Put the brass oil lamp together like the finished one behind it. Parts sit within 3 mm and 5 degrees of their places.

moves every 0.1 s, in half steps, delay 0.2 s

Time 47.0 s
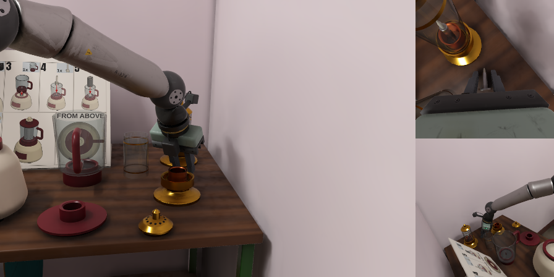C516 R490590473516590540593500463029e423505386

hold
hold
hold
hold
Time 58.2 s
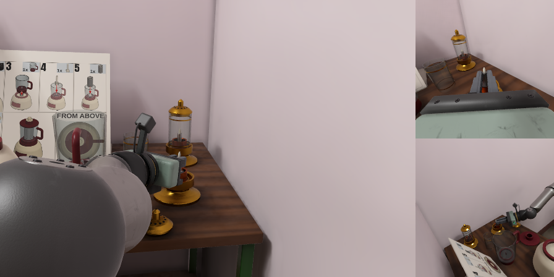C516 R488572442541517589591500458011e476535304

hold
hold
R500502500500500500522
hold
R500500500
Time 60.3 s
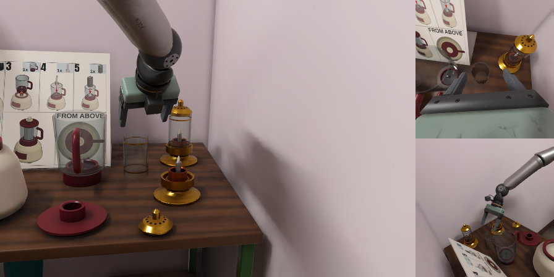C516 R463557467474579556588496548084e448479357

R495514504493494500500
R500510500498498499500
R501506498
hold
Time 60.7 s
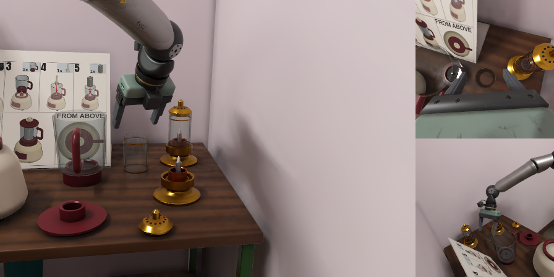C516 R460561469469584544582500557084e446485363

hold
hold
R500518500
R501536498
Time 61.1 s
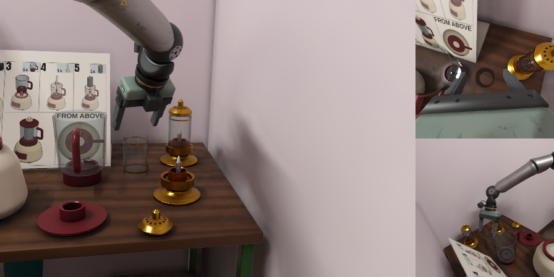C516 R460561469469584544582500557084e446485363

R501546498
R500542500
R499534502
R500524500
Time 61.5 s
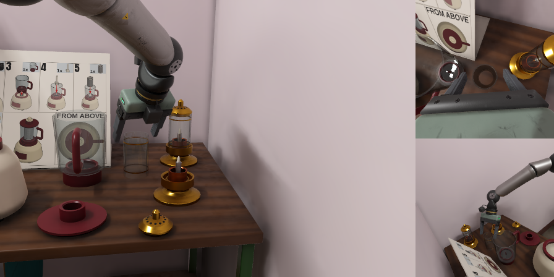C516 R460570469469584544582500557084e447489364

R500512500
hold
hold
hold
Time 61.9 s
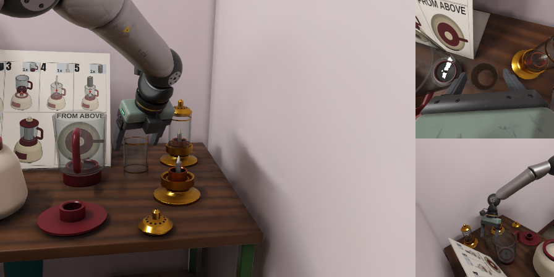C516 R460573469469584545582500557084e448491365

R500500500500500500466
hold
hold
hold
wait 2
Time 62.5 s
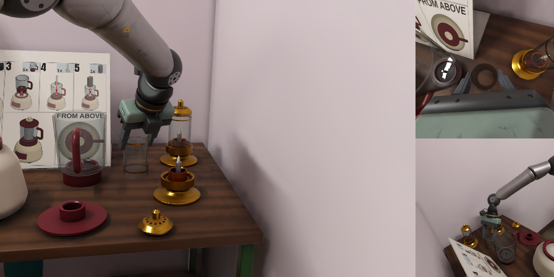C516 R460573469469584545582500557058e448491365

R500500500500500500490
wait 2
R504476498500508500500
R508450496500516500500
R516428487500524500500
R526426476500530500500
R536432468500534500500
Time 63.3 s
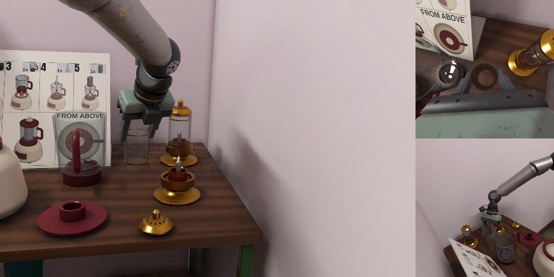C516 R462564468474584548588500547058e446482361

R542446463500534500500
R546456456500534500500e495446458
R549464451500534500500
R552470451500534500500
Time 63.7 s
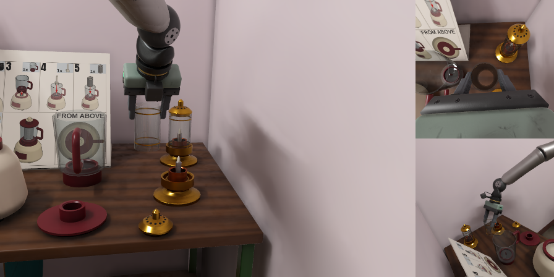C516 R472550458489584553598500519058e444467352

R551474450500532500500
R552478448500532500500
R548484453500532500500
R535494466498526499500
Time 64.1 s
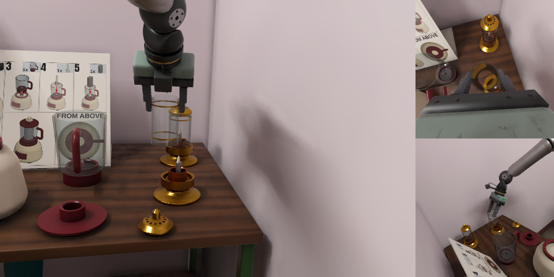C516 R482545448501584555600500497058e441457345

R522502478498518499500
R511510491500508500500
R504510498
R500508500
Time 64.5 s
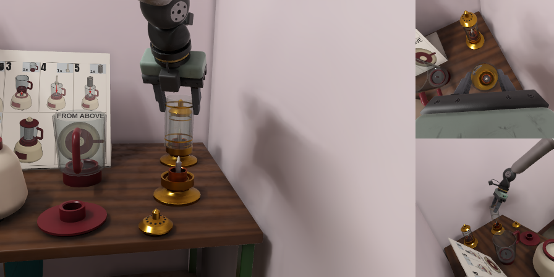C516 R488545443509584554599500483058e439455344

hold
hold
R500500500
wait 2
R500516500
R498532499
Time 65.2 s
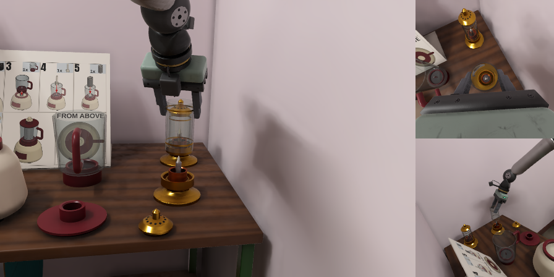C516 R488547443509584554599500483058e439455344

R497548501
R500554500
R500548500
R500536500
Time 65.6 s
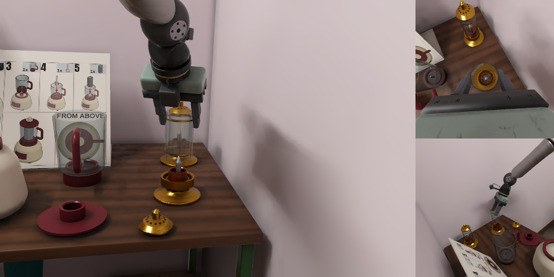C516 R488555443509584554599500483058e442459346

R498526499
R500522500
R500516500
R500514500
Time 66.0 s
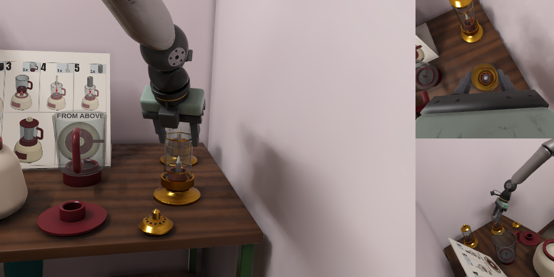C516 R488563443509584554599500483058e444463347

hold
hold
R500504500500500500522
hold
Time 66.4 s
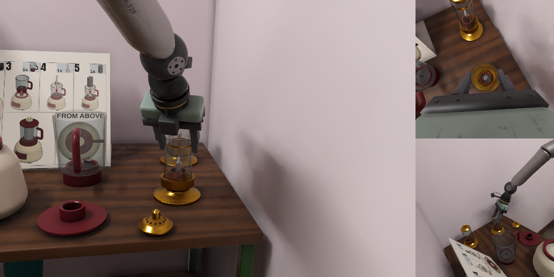C516 R488565443509584554599500483058e445463348

R500502500
hold
R500494500500502500500
R500472500500506500500
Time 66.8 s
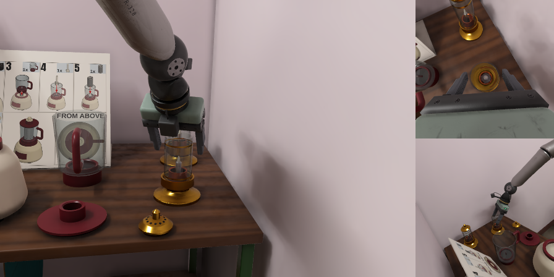C516 R488565443509584554599500483080e445464348

R501450496500510500500
R497440476499520502500
R495446453499530502500e447438482
R489480430497532501500e451444479
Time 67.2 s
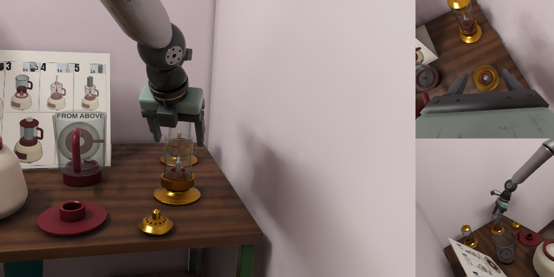C516 R488556441514584552597500474080e439456347

R486520413497532501476e457458485
R483542407497532501500e461468493
R483548407497532501500e468478498
R486560416497532501500e483494508
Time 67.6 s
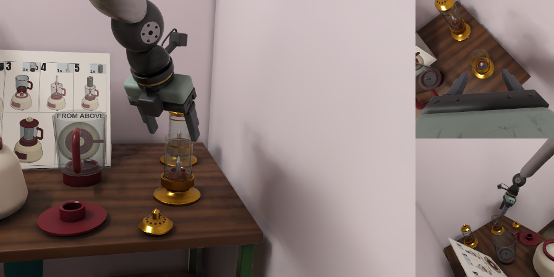C516 R485556425524585547589500454056e429446343

R490570433497528501500
R495564458497522501500
R496552481499514502500
R497534493
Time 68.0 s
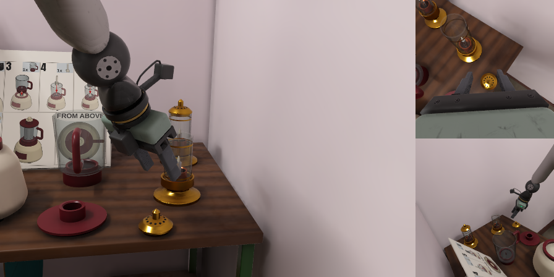C516 R482571408535586539575500434056e428447346

R501518498e513510502
Re507504500
R499502502
hold
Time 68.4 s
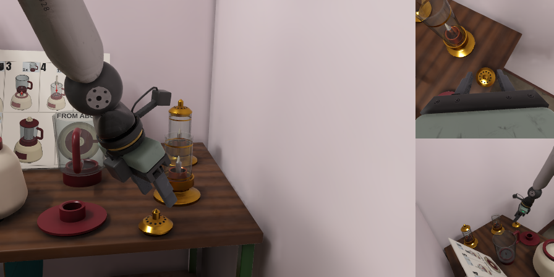C516 R482576407535586538573500432056e430450347

hold
hold
R501510498
R501522498
R502526501
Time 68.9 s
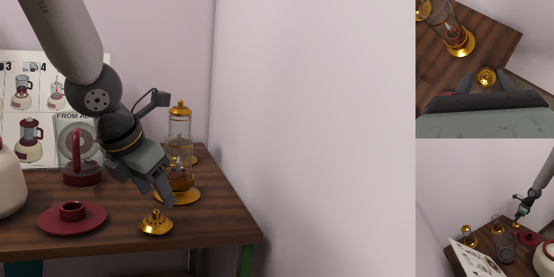C516 R482576407535586538573500432056e431450347

R500524500
R500522500
R500516500
hold
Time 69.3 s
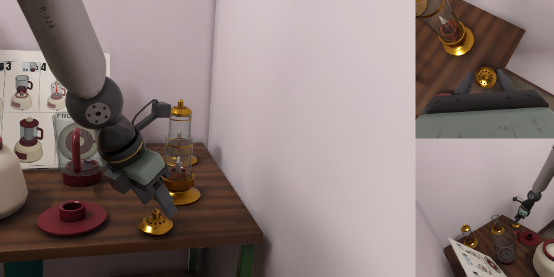C516 R482582407535586538573500432056e435454348

hold
hold
R500500500500502500460
R500500500500502500460
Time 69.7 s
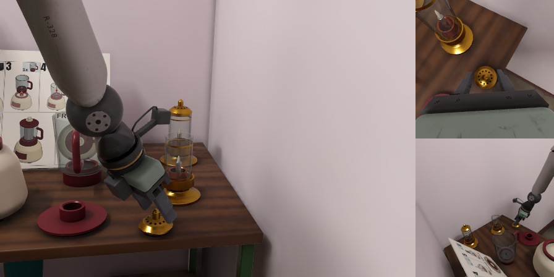C516 R482583407535586538573500432056e436454348

R500500500500500500460
R500500500500500500484
hold
hold
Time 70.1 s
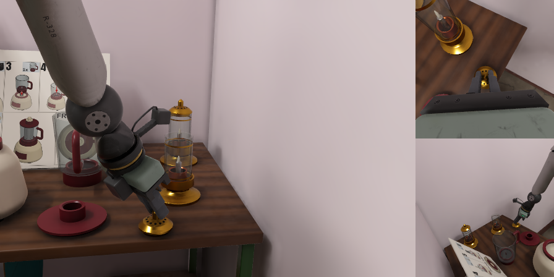C516 R482583407535586538573500431013e435454348

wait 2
R500474500499498502500
R500446500497498501500
R501422503496500502500
R501408510495498504500
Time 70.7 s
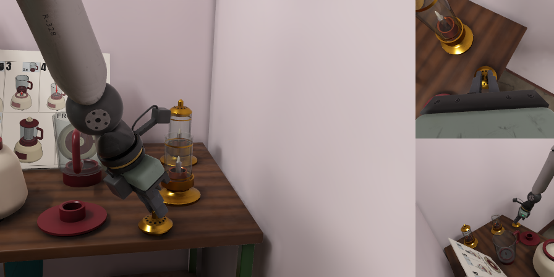C516 R482577407535586537573500432013e431450347

R503402521494498506500
R505406532494498506500
R510416550494498506500
R514428562494498506500e457512539
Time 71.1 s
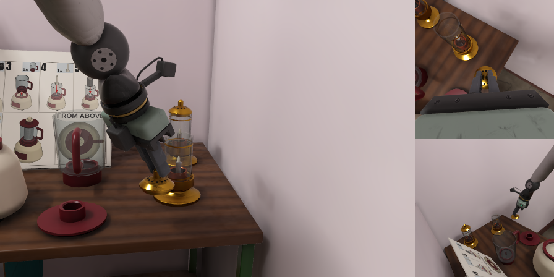C516 R482559410531589535574500433013e414442349

R515446578492498504500e474530553
R518464589492498504500e495542557
R521478591494496506500e514554558
R519492587494496506500
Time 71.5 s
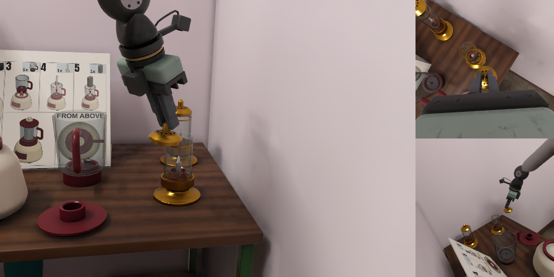C516 R485545425527592530575500434013e409448360

R513508567495498504500
R509522540498498503500
R506520516
R501512506
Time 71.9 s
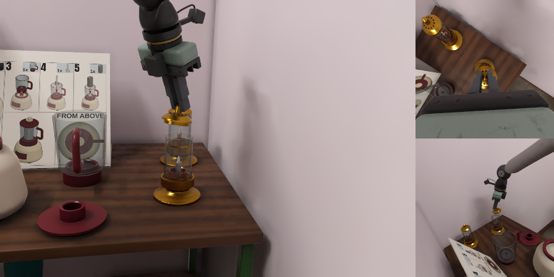C516 R489545443522594526577500436013e413460370

R499506502
hold
hold
hold
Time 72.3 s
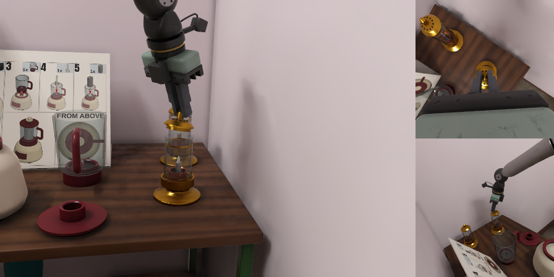C516 R489547443522594526577500436013e414461371

hold
R498510499
R500518500
R502516501501500498500e493508510
R503510502505500496500e489504509
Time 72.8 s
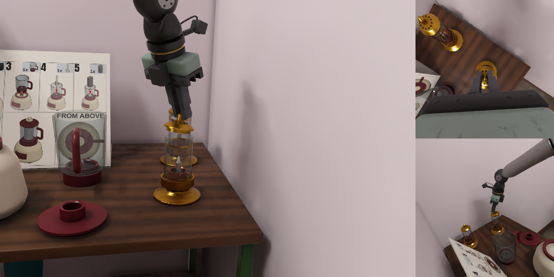C516 R489550443522594526577500436013e414462371

R502506501508500491500
R499506497512500489500
R495506497516500487500
R494508494516500487500
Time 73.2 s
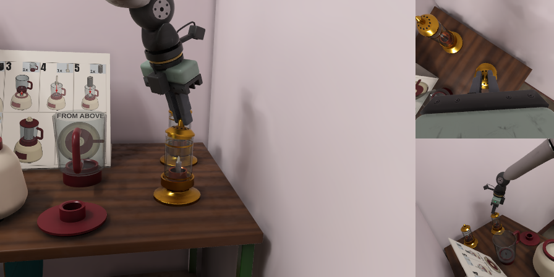C516 R489551443528590534577500436013e411460371

R496506495510500492500
R497504498504500498500
R500504500
hold
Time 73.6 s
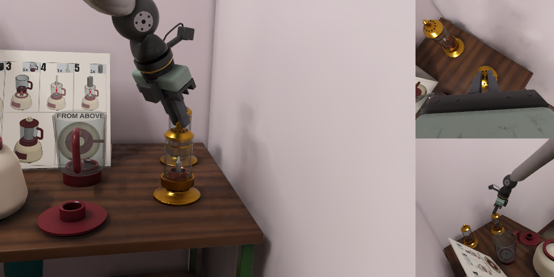C516 R489552443533586540577500436013e410456368

R500504500499500502521
hold
R500502500500500500500
hold
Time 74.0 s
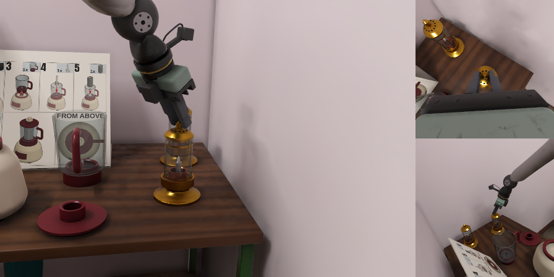C516 R489552442533586539577500436034e411456368

R499496502
R497480498
R491460489500500500540
R479444474500500500540
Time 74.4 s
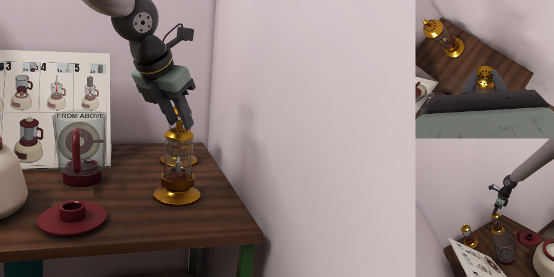C516 R488550442533586540577500436034e410455367

R467438459500500500540
R458442451500500500536
R458452448
R465466459
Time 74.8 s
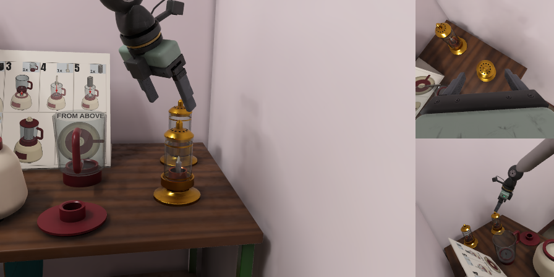C516 R482537434533585540577500436110e402444358

R474478471
R488492485
R498498496
hold
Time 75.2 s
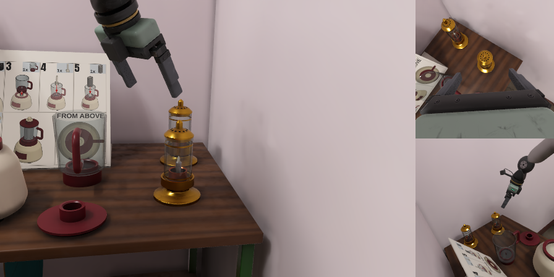C516 R476532427533585540577500436110e397438351

R500500500
hold
hold
hold
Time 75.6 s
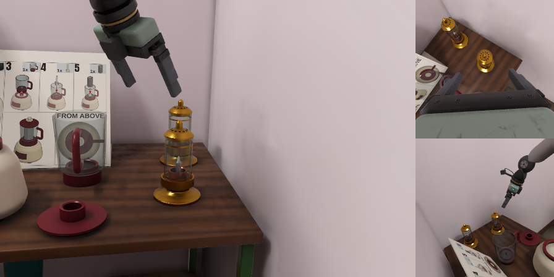C516 R476532427533586540577500436110e397438351

hold
hold
hold
hold
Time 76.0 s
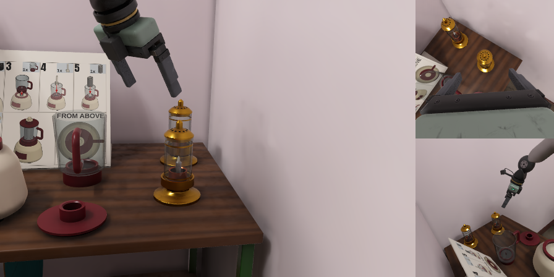C516 R476532427533586540577500436110e397438351

done
